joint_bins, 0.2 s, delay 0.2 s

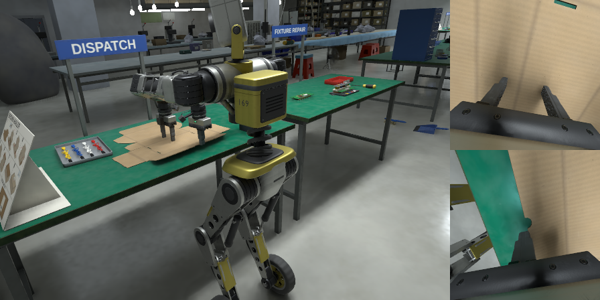R joints 82 16 -104 114 79 -78 8, 297 -8 37, -5 -1 -100, 100 3 -5, 0. L joints 87 4 -116 56 103 -67 -38, 530 29 15, 0 0 -100, -100 -3 0, 70. Torso joints 382. Base. Camera -732 777 552, 68 -61 -40, -68 -73 -4

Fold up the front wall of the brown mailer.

132 128 133 122 135 125 120 0 128 128 128 127 128 128 128 163 128 128 128 128
